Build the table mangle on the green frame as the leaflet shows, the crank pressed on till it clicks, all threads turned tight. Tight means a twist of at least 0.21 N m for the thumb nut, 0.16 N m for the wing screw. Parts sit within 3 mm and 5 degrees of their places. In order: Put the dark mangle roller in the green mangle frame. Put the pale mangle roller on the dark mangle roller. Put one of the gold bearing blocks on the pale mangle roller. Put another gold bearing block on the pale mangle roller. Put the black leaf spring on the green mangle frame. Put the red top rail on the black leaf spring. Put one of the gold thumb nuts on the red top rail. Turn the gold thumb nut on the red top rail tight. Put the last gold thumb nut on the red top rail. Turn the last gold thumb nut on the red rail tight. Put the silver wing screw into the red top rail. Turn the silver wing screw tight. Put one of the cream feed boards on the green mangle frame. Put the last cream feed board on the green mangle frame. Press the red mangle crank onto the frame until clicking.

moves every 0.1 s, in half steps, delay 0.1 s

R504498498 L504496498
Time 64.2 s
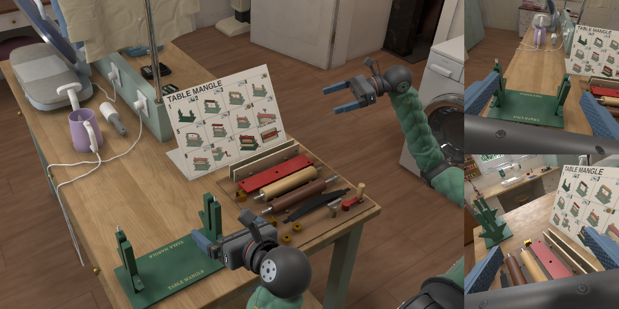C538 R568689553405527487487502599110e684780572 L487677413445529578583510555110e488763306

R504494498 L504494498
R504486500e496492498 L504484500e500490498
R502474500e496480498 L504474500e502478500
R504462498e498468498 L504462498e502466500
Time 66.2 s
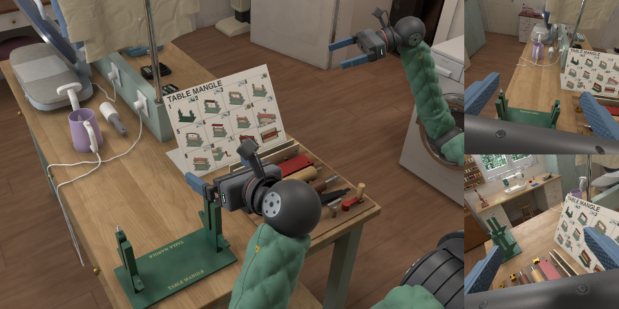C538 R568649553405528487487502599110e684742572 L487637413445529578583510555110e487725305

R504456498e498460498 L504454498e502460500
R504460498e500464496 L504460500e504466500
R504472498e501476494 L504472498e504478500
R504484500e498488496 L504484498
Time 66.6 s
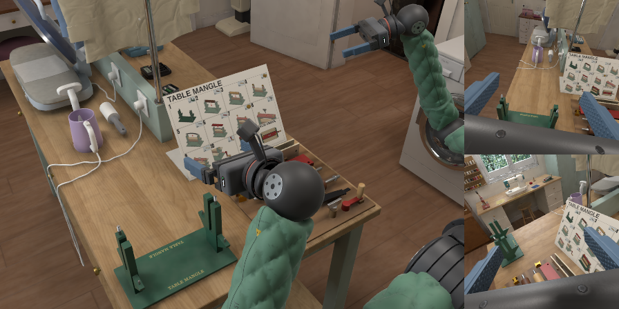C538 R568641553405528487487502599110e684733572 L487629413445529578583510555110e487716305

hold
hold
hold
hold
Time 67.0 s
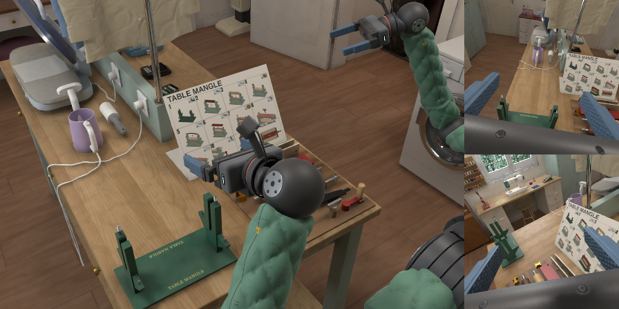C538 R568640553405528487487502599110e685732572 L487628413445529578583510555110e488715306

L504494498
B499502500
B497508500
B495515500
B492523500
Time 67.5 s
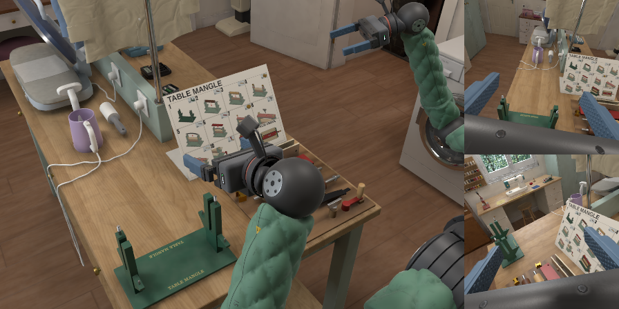C538 R568640552405527487487502599110e684732571 L487628412445529578583510555110e487715305

B490530499
B487538499
B485544499
B483547500
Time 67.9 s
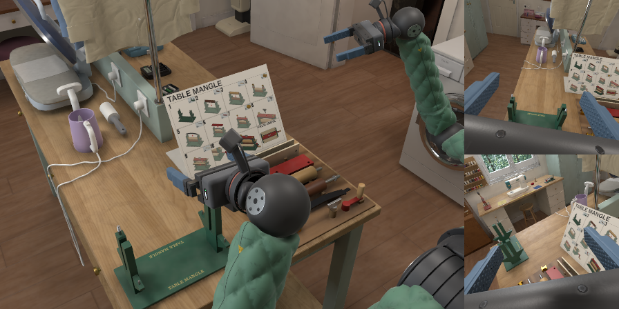C538 R560640542405527487487502599110e677732560 L480628402445529578583510555110e480715294

B482552500
B481555500
B480556499
B480555499
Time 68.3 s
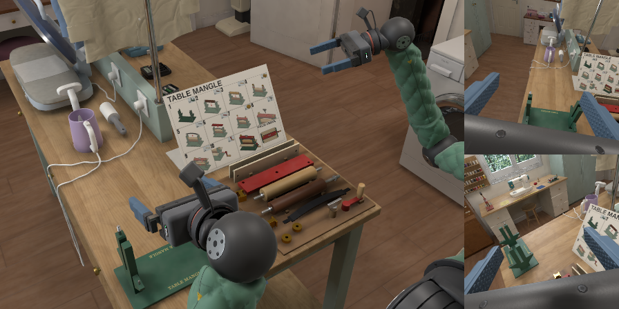C538 R548640523405528487488502599110e664732542 L467628383445529578583510555110e467715276

B481555500
B482554500
B483549500
B484546500
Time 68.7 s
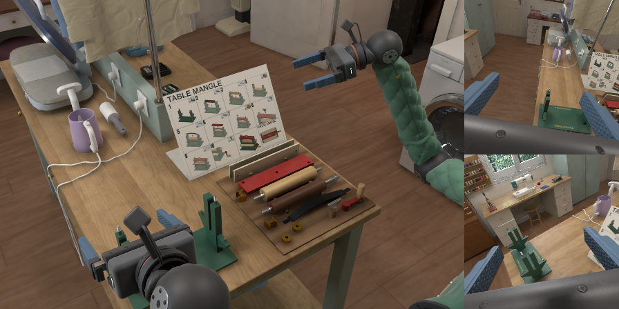C538 R534640503405528488488502599110e651732521 L453628363445529578583509555110e453715256

B486541500
B488534499
B490527500
B493520500
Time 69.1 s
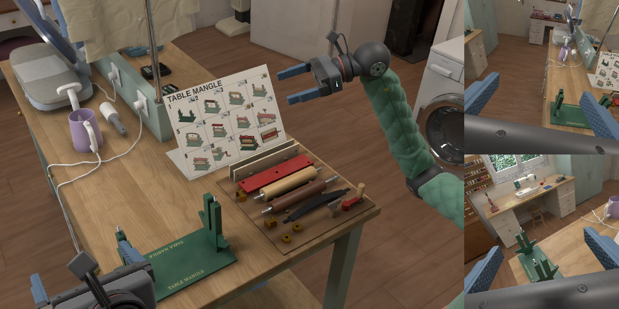C538 R523640488405528488488502599110e641732506 L442628348445529578583509555110e442714241

B496512500
hold
hold
hold
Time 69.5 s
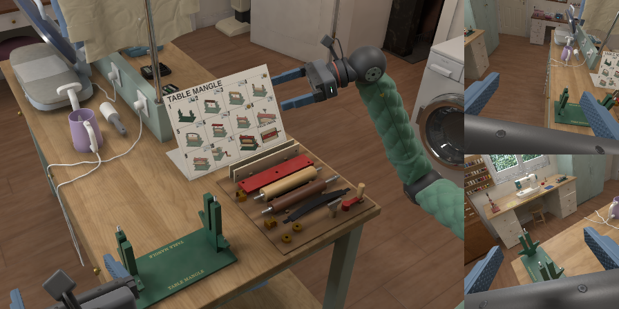C538 R520640483405528488488502599110e638732501 L439628343445529578583509555110e439714236

hold
hold
hold
hold
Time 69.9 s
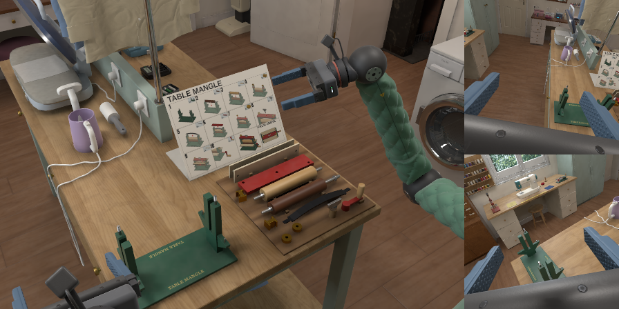C538 R521640483405528488488502599110e637732501 L439628344445529578583510555110e439715237

hold
hold
hold
hold
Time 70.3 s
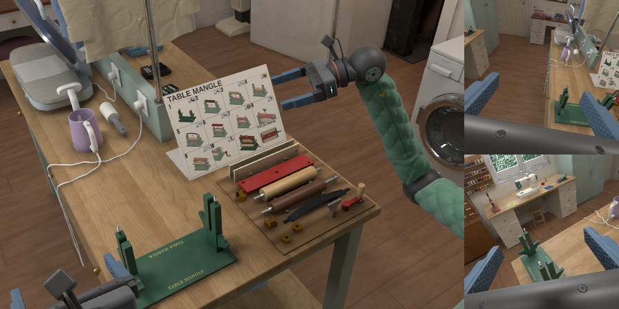C538 R520640483405528488488502599110e637732501 L439628344445529578583510555110e439715237

R502498496
R499500494502498498500
R493504491504496496500e501486506
R487510489507494493500e505478511
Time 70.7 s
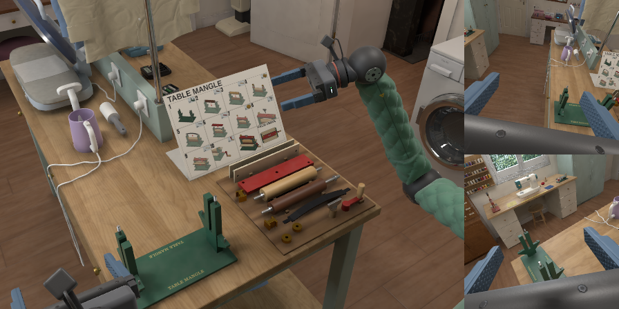C538 R520641483405528487487502599110e637732502 L439628344445529578583510555110e439715237

R483516484509492489500e505472513
R480522482513490487500e507466515
R476528480515490485500e512456517
R474538481516488481500e516448520
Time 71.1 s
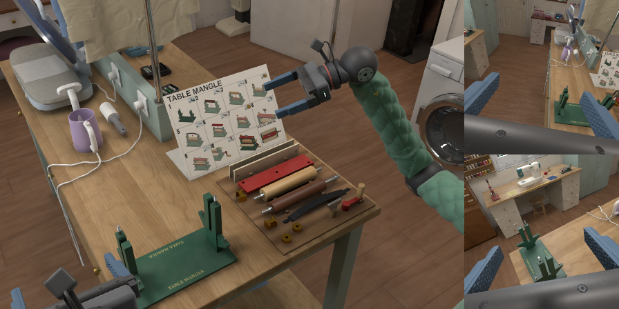C538 R516644480408536484482496598110e639725504 L439628344445529578583510555110e439715237

R476544482518486480500e516442520
R479552488518486478500e522436520
R483560492518484476500e524432518
R488566501519486474500e525430516
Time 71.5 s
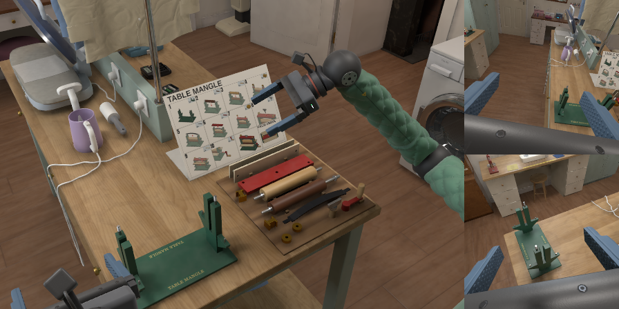C538 R510654476415550482472487595110e644713509 L439628344445529578583510555110e439715237

R495572510517486473500e531428515
R504576518515486471500e533426513
R515578530513488471500e537426510
R525580537513490471500e541422508
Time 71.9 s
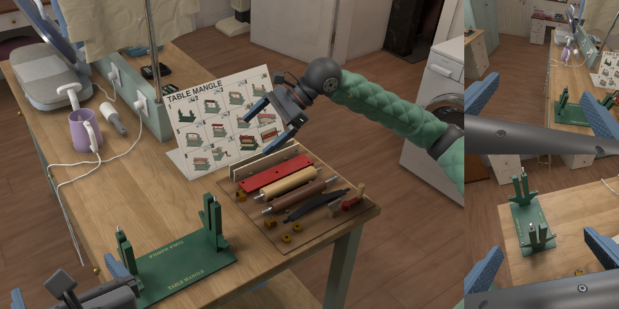C538 R508669478429568481459482589110e651698512 L439628344445529578583510555110e439715237

R534580545511490473500e542428504
R541574552508492475500e544434500
R551570557506494475500e544436498
R558570560504496476500e545440496
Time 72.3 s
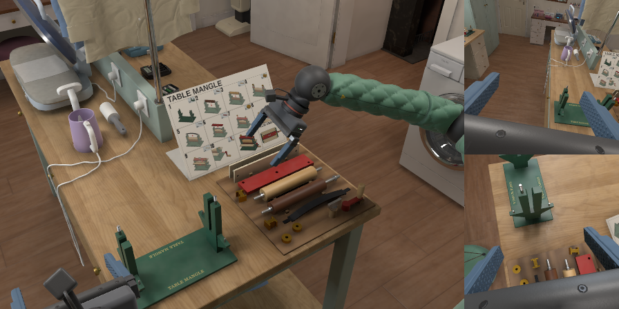C538 R513686487445582482449484585110e662683513 L439628344445529578583510555110e439715237

R562566560502498478500e543450492 Le502502498
R565554559502498482500e537452492
R569556557500498482500e541460490
R567544555500500484500e535460489
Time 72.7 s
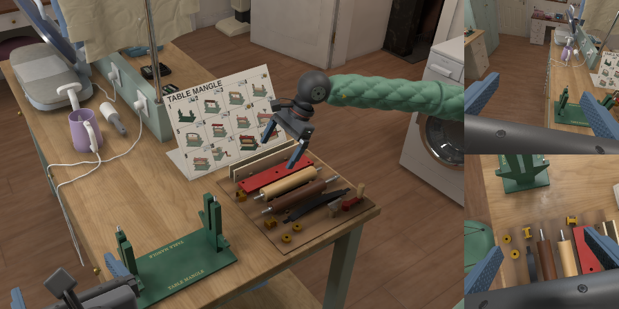C538 R525701500459590483445491583110e673671511 L439628344445529578583510555110e439715237

R562540548499502488500e527472491
R558532542499502490500e529478491
R553528535497500492500e521476492
R545522529497500492500e517482494
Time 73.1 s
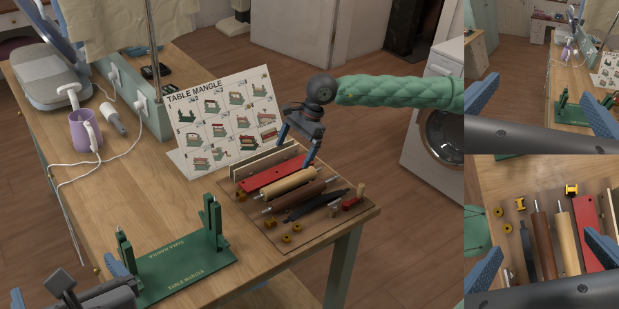C538 R537710511467593483445496583110e682664509 L439628344445529578583510555110e439715237

R532514519e506488497
R523510512e504498498
R513502507500502498500e496502502
Re490498503
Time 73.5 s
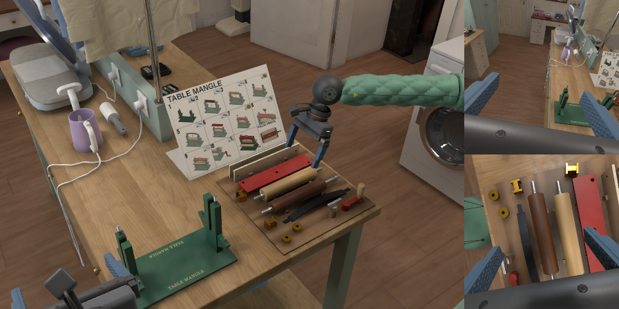C538 R544714515471594481445500583110e686661507 L439628344445529578583510555110e439715237

hold
hold
hold
hold
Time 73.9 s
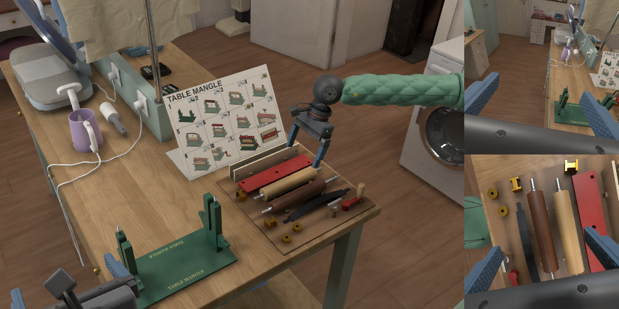C538 R545714516472594481446500584110e686661507 L439628344445529578583510555110e439715237

hold
R506496499
hold
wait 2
R495534493500498500460 L497490514510502499500
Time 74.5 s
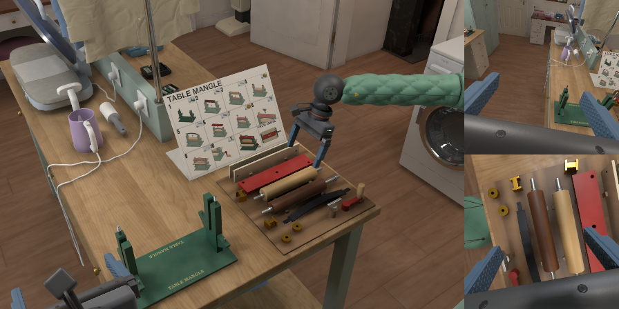C538 R545714516472594481446500584110e686661507 L439628344445529578583510555110e439715237

R485572487500498500460 L487484527520502496500
R481590484500500500460 L483482530529496495500
R481584488500500502468 L483480527533490493500
R489572491e479526508 L484478525535488489500
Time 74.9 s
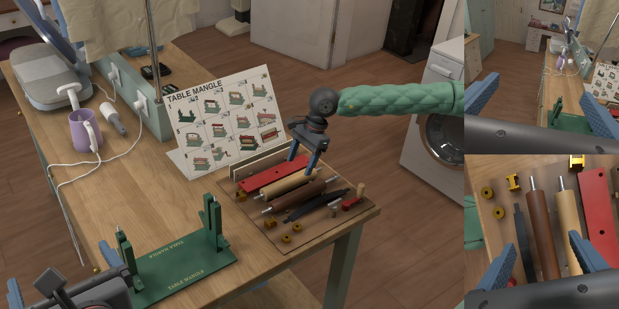C538 R542726514472594481445500583064e683665508 L436626348445521581583501556110e439717238

R497560492 L482474524535488487500
R501534494 L475472528535488487500
L471470533535488487500
L464468541536490485500
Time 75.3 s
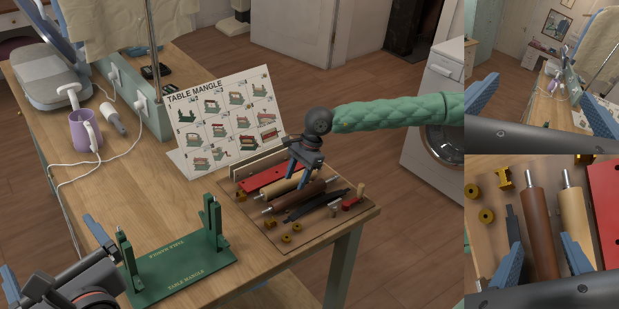C538 R540739512471594481445500583050e681670509 L431622354439505579577479560110e439719239

L461470546533490487500
L460476556535494493500
L464482563536498503500
R504498500 L474494560533506515500
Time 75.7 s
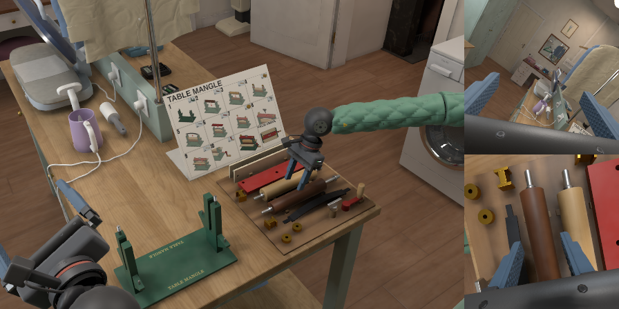C538 R540739512471594481445500583050e681670509 L422616364434491575571458557110e436713240

L487502553528510525500
L498512542521514528500
L507516535517518532500
L511518527513518533500
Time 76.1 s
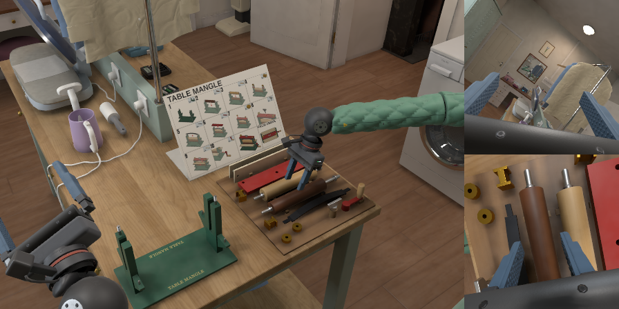C538 R540739512471594481445500583050e681670509 L418617375442467574580459544110e437722245

L514520525511520533500
L516522524509520533500
L516524520507522535500
L519526516505522535500
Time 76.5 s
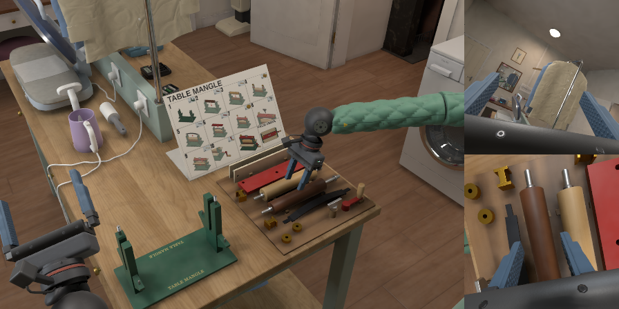C538 R540739512471594481445500583050e681670509 L419622381463450578593477529110e442735247

L519530512503522532500
L521532512499522532500
L521534512497522532500
L519536510493522531500
